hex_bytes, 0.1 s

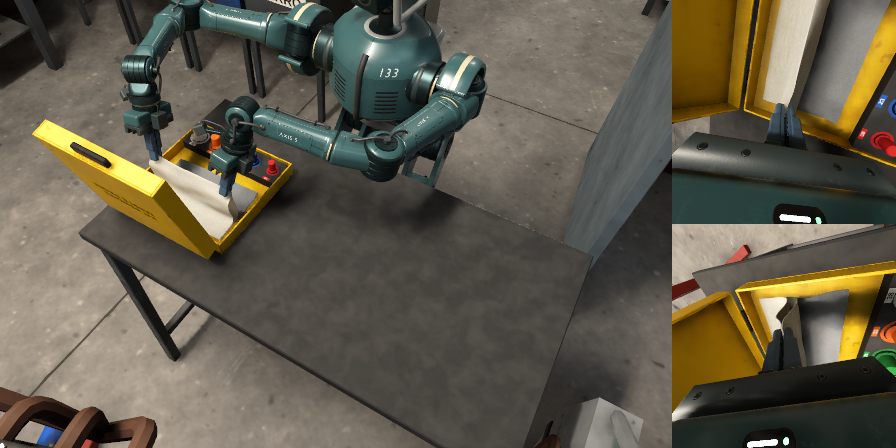R -439 938 915, -1 94 -35, 46 31 83, 2. L -254 939 803, -30 93 -19, 46 32 83, 2. Base. Camera 1046, 0 80 60, 100 0 0

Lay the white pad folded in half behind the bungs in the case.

80C8CC8607DA804806FFF7EE8C785A7CE8007F7FFF800800800
